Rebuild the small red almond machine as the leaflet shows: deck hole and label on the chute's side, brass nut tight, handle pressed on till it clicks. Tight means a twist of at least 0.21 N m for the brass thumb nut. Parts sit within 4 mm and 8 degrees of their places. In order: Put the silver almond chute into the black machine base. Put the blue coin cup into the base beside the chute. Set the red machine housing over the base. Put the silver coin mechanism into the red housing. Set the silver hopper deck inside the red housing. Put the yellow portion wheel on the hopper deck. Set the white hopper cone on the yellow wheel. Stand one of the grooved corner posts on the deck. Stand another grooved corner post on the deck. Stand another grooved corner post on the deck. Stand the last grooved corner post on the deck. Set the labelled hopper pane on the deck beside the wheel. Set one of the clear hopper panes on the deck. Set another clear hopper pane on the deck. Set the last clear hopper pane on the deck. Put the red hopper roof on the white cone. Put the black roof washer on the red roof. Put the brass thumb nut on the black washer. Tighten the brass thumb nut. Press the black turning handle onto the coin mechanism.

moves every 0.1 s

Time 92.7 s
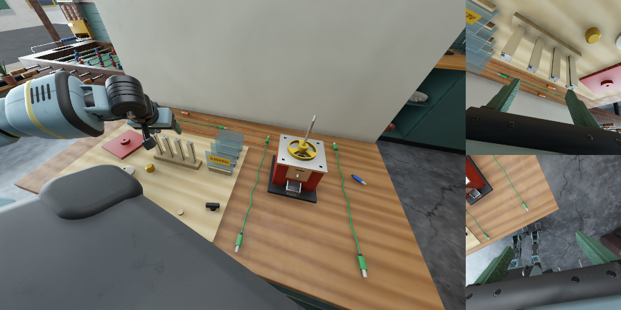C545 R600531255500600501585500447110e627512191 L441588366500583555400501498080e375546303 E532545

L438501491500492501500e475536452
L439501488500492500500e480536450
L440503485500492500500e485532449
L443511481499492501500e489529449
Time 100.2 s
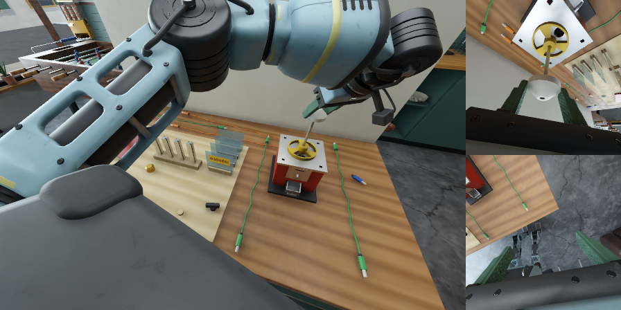C545 R600531255501600501585500447110e627512191 L558561353487584553403501474054e489514318 E532545

L500500500
hold
L500502500
L500514500
L500527500
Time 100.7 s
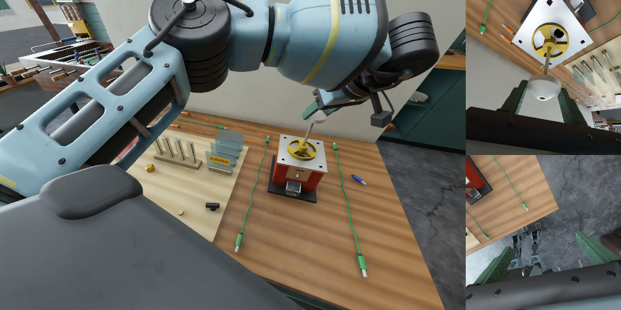C545 R600531255501600501585500447110e627512191 L558563353487584553403501474054e489515319 E532545

L500537500
L500539500
L500539500
L500536500
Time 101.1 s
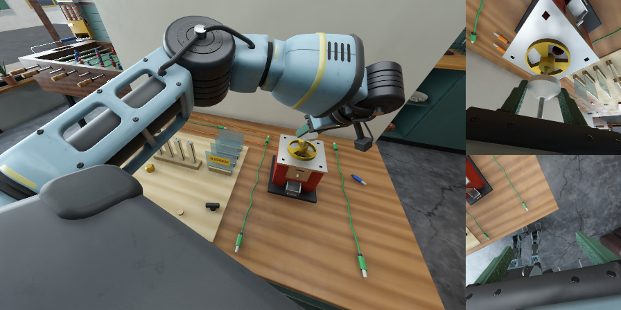C545 R600531255501600501585500447110e627512191 L558580353486584553403501474054e489523321 E532545

L500526500
L500516500500500500516
L500507500
hold
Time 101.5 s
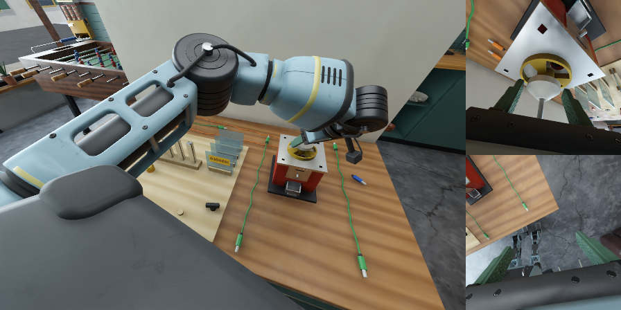C545 R600531255501600501585500447110e627512191 L558588354486584553403501474070e490527322 E532545

hold
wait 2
L501495496
L502489493
L502486491
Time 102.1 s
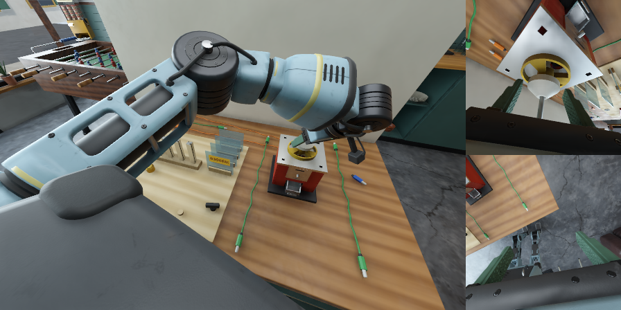C545 R600531255501600501585500447110e627512191 L558586352486584553403501474070e490526321 E532545

L502483492500500500470
L501471495
L498456499499501500500
L492446502498504499500
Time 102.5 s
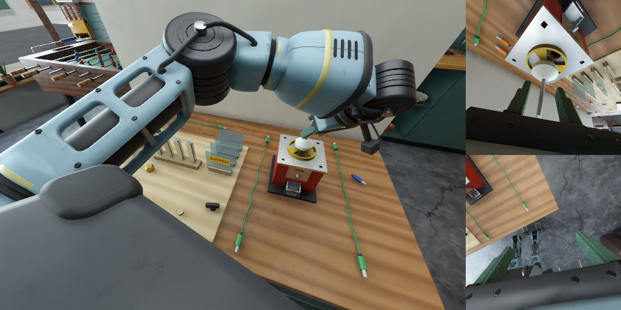C545 R600531255501600501585500447110e626512191 L558573350487584553403501475040e489520320 E532545

L484446503497508499500
L470460506495514500500
L456477509492521500500e436483522
L447493511490525500500
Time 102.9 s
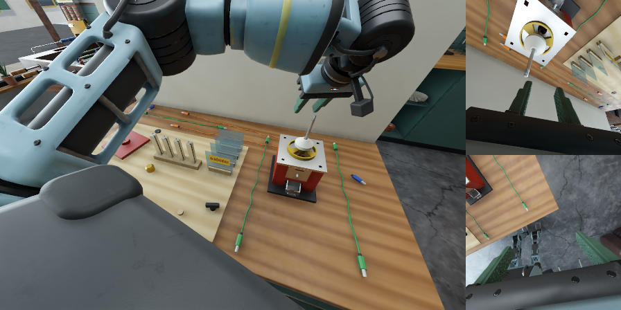C545 R600531255500600501585500447110e626512191 L546556352498588548400500495040e470510326 E532545

L444501510489527501500
L443507510489528502500
L443508510490528503500
L442511510490527504500
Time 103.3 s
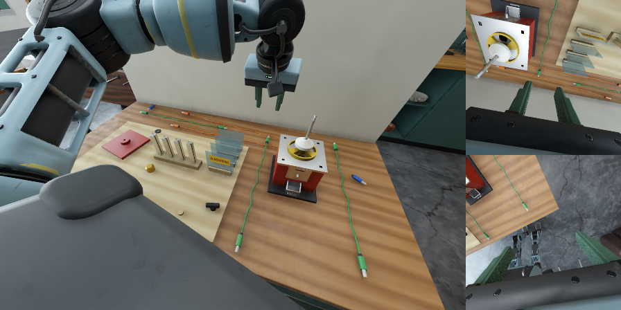C545 R600531255500600501585500447110e627512191 L522558356513594533406500535040e439515333 E532545

L442512509491527505500
L441512509491528506500
L442513509492528507500e456516492
L442515510493527508500e461514490
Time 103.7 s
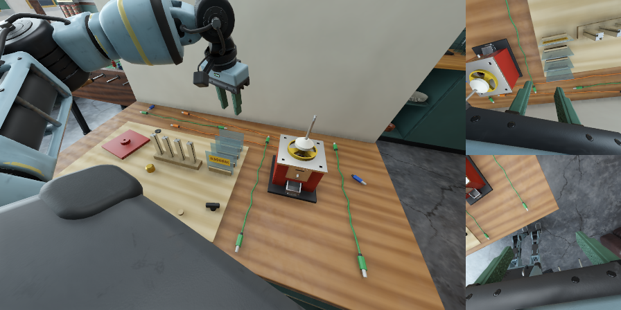C545 R600531255501600501585500447110e627512191 L497563360514598515428500570040e417523331 E532545

L442516510494527508500e465515490
L441518511494526509500e470516490
L441519511495526509500e473513489
L441522511496527510500
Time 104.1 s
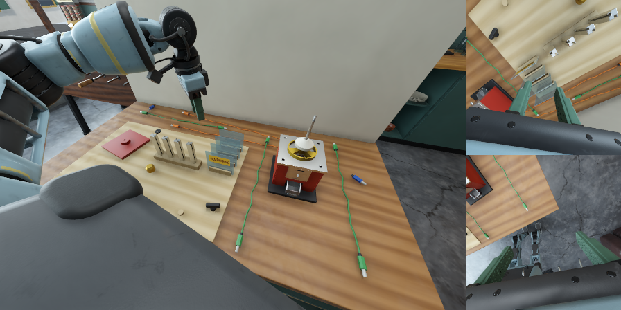C545 R600531255501600501585500447110e627512191 L472571365506600502460500592040e403530327 E532545

L442522511498527510500
L443524512499526510500
L444525512499525510500
L444526512500525510500
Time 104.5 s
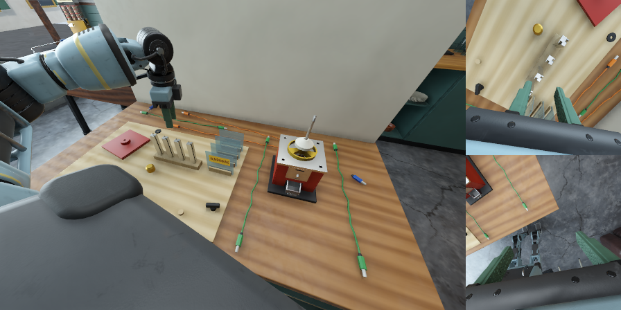C545 R600531255501600501585500447110e627512191 L447581369492600501498499600040e393536321 E532545

L447526512501524509500
L456527510501520507500
L469525507501514505500
L484516504501508503500
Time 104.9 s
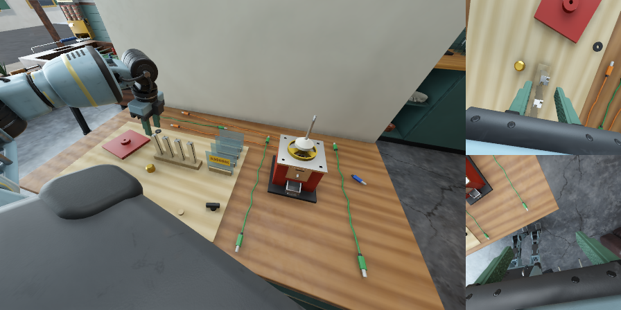C545 R600531255501600501585500447110e627512191 L428593374482598506527499596040e385541315 E532545

hold
hold
hold
hold
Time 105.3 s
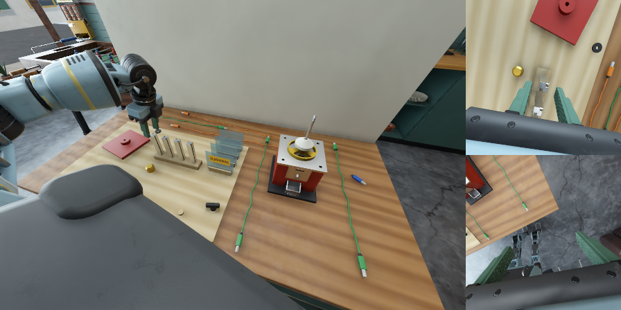C545 R600531255501600501585500447110e627512191 L427594374481598507529499596040e385542315 E532545

hold
L500510501
L500520501
L500525500
